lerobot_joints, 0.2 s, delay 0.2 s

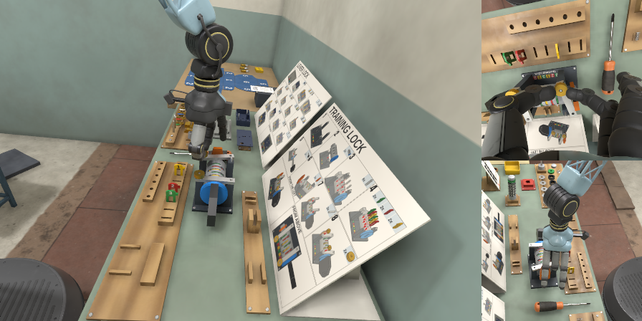R joints 5 39 15 105 -16 38 -49, 713 68 99, 0 0 -100, 38 92 0, 16, tips 0 -22 158, 30 106 171, 0 17 160, -30 105 171. Torso joints 518. Camera 637 -550 487, 24 80 -54, 97 -21 12
{"j1.pos": 5.3, "j2.pos": 39.2, "j3.pos": 15.0, "j4.pos": 104.6, "j5.pos": -15.8, "j6.pos": 38.1, "j7.pos": -48.8, "grip.pos": 11, "thumb_x.pos": 0.0, "thumb_y.pos": -22.1, "thumb_z.pos": 158.3, "index_x.pos": 30.3, "index_y.pos": 105.5, "index_z.pos": 170.6, "middle_x.pos": 0.0, "middle_y.pos": 17.4, "middle_z.pos": 160.2, "ring_x.pos": -30.3, "ring_y.pos": 105.4, "ring_z.pos": 170.7, "t1.pos": 518.2}

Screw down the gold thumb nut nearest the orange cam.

{"j1.pos": 3.7, "j2.pos": 39.0, "j3.pos": 12.8, "j4.pos": 104.6, "j5.pos": -13.5, "j6.pos": 37.9, "j7.pos": -41.9, "grip.pos": 1, "thumb_x.pos": 0.0, "thumb_y.pos": -10.2, "thumb_z.pos": 151.4, "index_x.pos": 30.3, "index_y.pos": 101.4, "index_z.pos": 173.3, "middle_x.pos": 0.0, "middle_y.pos": -0.8, "middle_z.pos": 150.3, "ring_x.pos": -30.3, "ring_y.pos": 100.7, "ring_z.pos": 172.9, "t1.pos": 518.2}
